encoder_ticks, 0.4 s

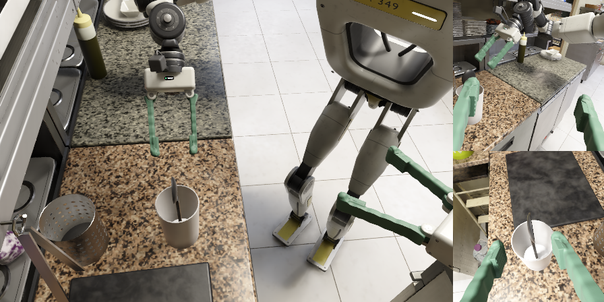R joints 85 48 -41 115 -73 -17 -84, 633 -196 249, 53 52 -67, 70 -72 0, 60. L joints 95 57 -63 100 -40 53 -118, 533 154 353, -15 -98 -16, -99 16 0, 124. Torso joints 480. Camera 944 183 816, -51 -39 -77, -63 77 2
3015,2594,1582,3362,1219,1850,1087,60,3123,2695,1337,3190,1593,2647,700,124,480

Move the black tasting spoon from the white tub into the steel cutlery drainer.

3017,2593,1558,3352,1242,1845,1078,60,3122,2694,1334,3187,1593,2648,697,124,481
